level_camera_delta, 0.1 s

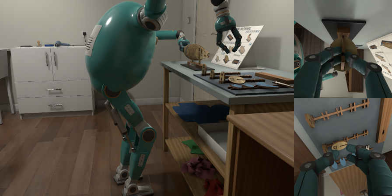R 376 66 1151, 23 95 -22, 97 -24 -3, 13, tips 0 -16 145, 12 14 146, -12 14 146. L 297 112 1897, 13 46 -88, 99 -1 15, 0, tips 0 9 145, 12 -8 146, -12 -8 146. Base. Camera 1017, 0 24 97, 100 1 0

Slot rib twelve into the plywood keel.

R503510501494522491501t500500500i500500500m500500500 L500500500t500481490i500517491m500517492 B500500500
